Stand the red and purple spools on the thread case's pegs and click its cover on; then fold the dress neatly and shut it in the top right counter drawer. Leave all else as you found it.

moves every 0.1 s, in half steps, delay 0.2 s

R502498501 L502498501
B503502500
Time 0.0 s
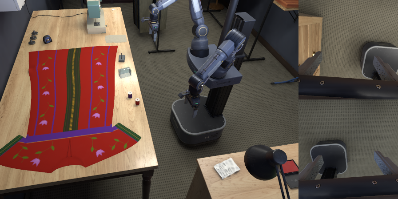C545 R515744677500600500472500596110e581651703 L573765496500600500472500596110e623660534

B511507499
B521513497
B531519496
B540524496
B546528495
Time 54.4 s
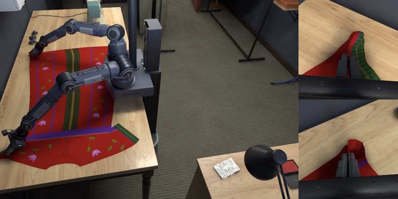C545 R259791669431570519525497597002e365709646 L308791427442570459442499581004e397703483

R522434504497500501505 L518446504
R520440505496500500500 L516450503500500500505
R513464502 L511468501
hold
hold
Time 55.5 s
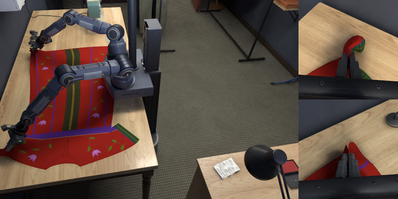C545 R263779669432571517525500597002e367693648 L312781428442571459442500581004e399691484

R563446513494506486500 L551454509511494487500
R578444518493508483500 L564454511513492486500
R584452518492508480500 L571460514513492486500
R589464518493508481500 L573470515513492486500
R594474521493508483500 L575478514513492486500
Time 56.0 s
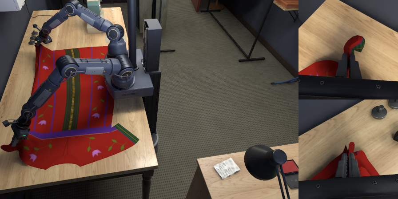C545 R278767673441579518531502595002e373676651 L324771430452579462437499578004e404677484

R599482521493508483500 L581484512513492486500
R599492521493508483500 L582492513513492486500
R598502523493508483500 L581502512512492488500
R598512523493508483500 L580510514512492488500
R598522523493508481500 L580516514513492486500
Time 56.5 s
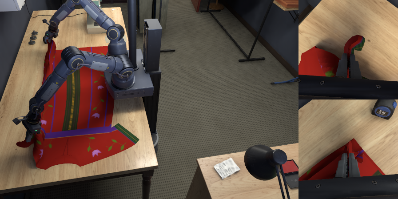C545 R303762678455588516538502593002e385659656 L345767434465588469431498573004e414663482

R591532519493508481500e521494526 L576526512513492486500
R588544520492510480500 L574536511514492485500e517504479
R576556517491510482500 L564544511514492485500e509516478
R566562514493508483500 L554550508514490485500e498526477
R548562510493508483500 L539552506513492486500
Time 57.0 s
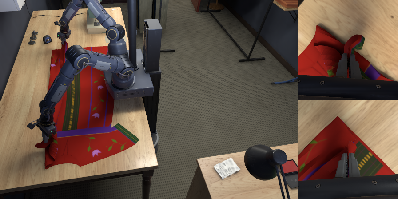C545 R328771684472595512546502589002e393655663 L365774437478595478426498567004e421659479

R530554506494506486500 L525544503510494489500
R521552503495506487500 L519542502509494491500
R513544504496506489500 L513534502508494493500
R510526503 L506520501
L504506502
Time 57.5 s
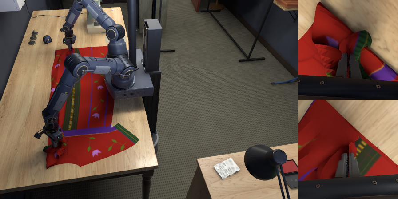C545 R337787686486599508551500586002e389663668 L373787439491599487421500561004e419666474

hold
hold
R502500501500500500500
hold
hold
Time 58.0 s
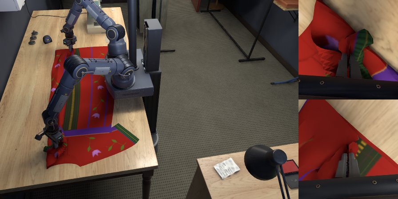C545 R338788686487599508552500585002e387665668 L374788439491599488421500561004e419668473

hold
hold
R502498501
hold
hold
hold
R502498501
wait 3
R502500501500500500535 L502500501501500498534
hold
hold
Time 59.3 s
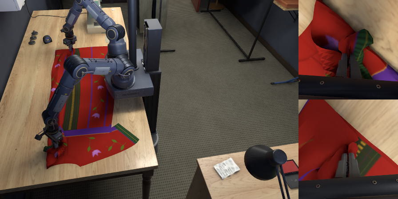C545 R338788686487599508552500585002e388665668 L374788439492599488421500561004e419668473

hold
R501498498
hold
R503494499 L503494499
R505472498 L502466501
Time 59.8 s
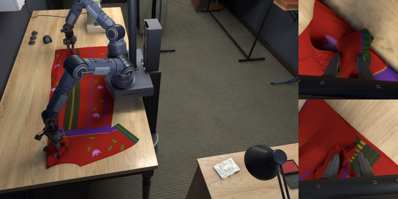C545 R338788686488599508552500585037e388665668 L374788439492599489421501561038e418669473

R508446497499500497540 L507436503499498502540
R526426497499508497540 L527420504500490500540
R545422499498516499540 L548422506503482499540
R565442503498526499540 L569444504504474500540
R582466504496532498540 L585468503504466500540
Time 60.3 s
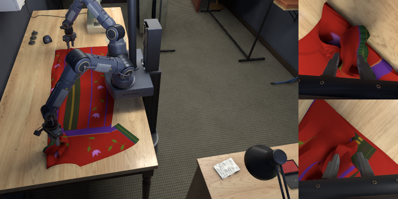C545 R340778686489599508554500584037e393657666 L376777439493599488419501558038e423660476

R587480504497534496500 L592482502503464499539
R587482504497536496500 L591482504504464497500
R587480504496536498500 L589480503505464498500
R590480506496536498500 L592480502505462498500
R590480506497534496500 L594482503503462499500
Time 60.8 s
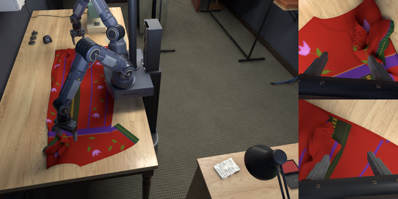C545 R361768687492599508576500565080e406645663 L398767440496599490405500532088e436648480

R589480505495534496500 L591482504503464499500
R585482503495534497500 L589482503505464498500
R582482504496534498500 L585482503505466498500
R572484503497528496500 L574484503503472499500
R552488503499520497500 L555488502503478499500
